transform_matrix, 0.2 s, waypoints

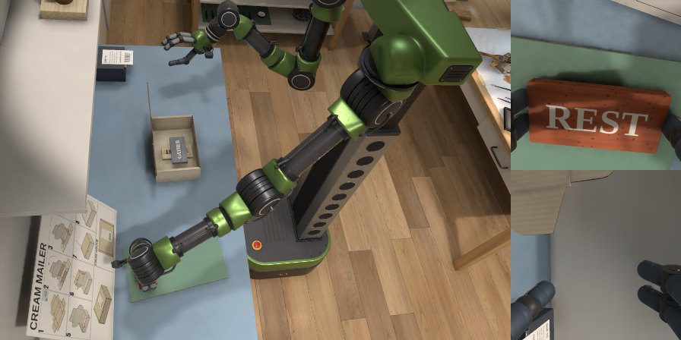R 547 -244 271, 93 32 -21, 20 6 98, 69, tips 0 -44 146, 12 43 147, -12 43 147. L 652 414 23, 0 2 -100, 21 -98 -2, 106, tips 0 62 145, 12 -60 147, -12 -61 147. Base. Camera 587 846 1313, -21 -50 -84, -98 14 17
right matrix: -0.322 0.201 0.925 0.547 0.947 0.064 0.316 -0.244 0.004 0.978 -0.211 0.271; gripper: 0.069; thumb: 0.000 -0.044 0.146; index: 0.012 0.043 0.147; middle: -0.012 0.043 0.147
left matrix: 0.978 0.207 0.005 0.652 0.207 -0.978 0.018 0.414 0.009 -0.016 -1.000 0.023; gripper: 0.106; thumb: 0.000 0.062 0.145; index: 0.012 -0.060 0.147; middle: -0.012 -0.061 0.147
base: 0.000 0.000 0.000

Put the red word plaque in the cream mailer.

right matrix: -0.322 0.200 0.925 0.547 0.947 0.064 0.316 -0.243 0.004 0.978 -0.209 0.271; gripper: 0.070; index: 0.012 0.042 0.147; middle: -0.012 0.042 0.147
left matrix: 0.978 0.207 0.022 0.651 0.207 -0.978 0.024 0.413 0.027 -0.019 -0.999 0.049; gripper: 0.091; thumb: 0.000 0.053 0.147; index: 0.012 -0.053 0.148; middle: -0.012 -0.056 0.148
